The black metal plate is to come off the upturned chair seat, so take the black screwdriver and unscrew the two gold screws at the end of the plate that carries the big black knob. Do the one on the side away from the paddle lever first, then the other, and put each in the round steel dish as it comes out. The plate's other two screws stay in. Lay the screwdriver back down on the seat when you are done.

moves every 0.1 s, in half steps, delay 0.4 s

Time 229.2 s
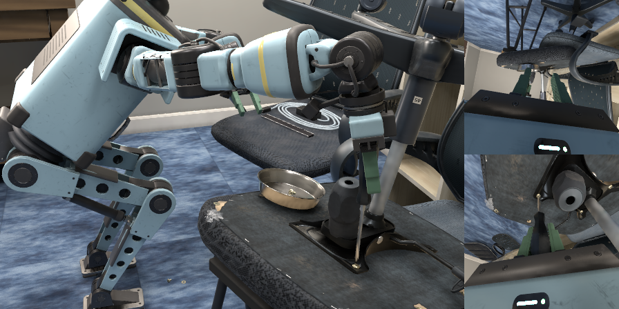C526 R561608436520596481528513595025e487574487 L516634581529551419594500534040e487618702

R497514497499530496500
R500514500500474503500
R506514503503424509500
R508514506501400513500
R507514510501396513500
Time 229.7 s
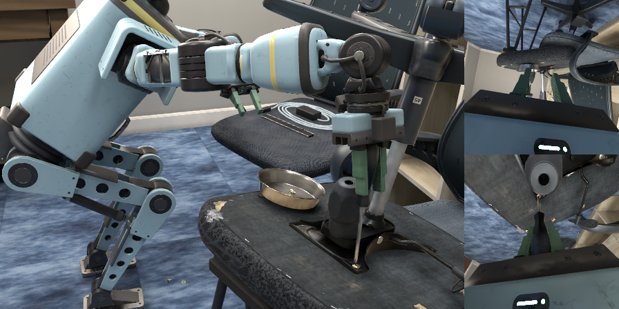C526 R559608433508594468589507544025e489572488 L516634581529550419594500534040e487618702

R506516511500396514500
R504514513498396516500
R501510518496398518500
R500510520493398521500
R498510518493410521500
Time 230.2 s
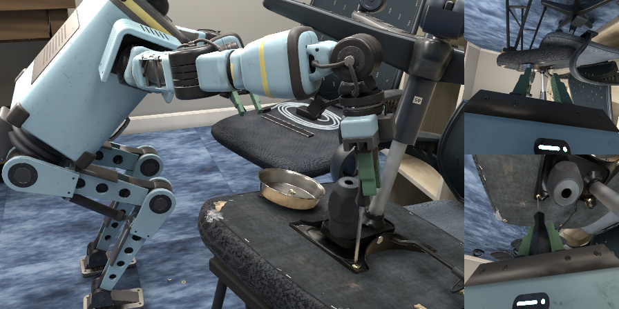C526 R561609436521596481525513596025e486575486 L516634581529551419594500534040e487618702

R500500508496450513500
R500492500499498501500
R500488489503550492500
R499488482506586483500
R499494482506600480500
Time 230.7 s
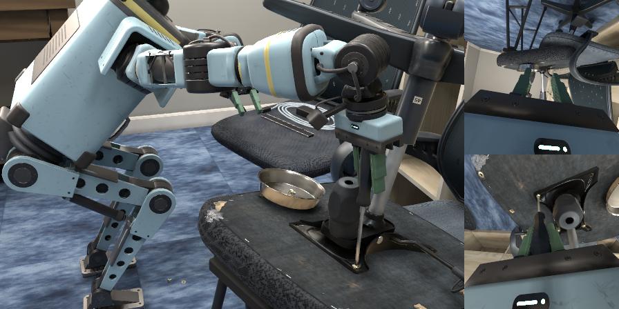C526 R561610440516598492449515585025e493573491 L516634581529551419594500534040e487618702

R499496482504602482500
R496496484503602486500
R494498486502602487500
R493498490500602486500
R492498491500602486500
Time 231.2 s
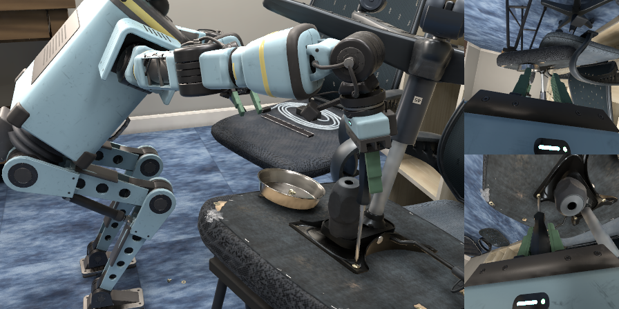C526 R561608436520596482520514597025e487574487 L516634581529551419594500534040e487618702

R494504494500570492500
R496514496
R500514500501468504500
R504508504501420510500
R507508510500398514500
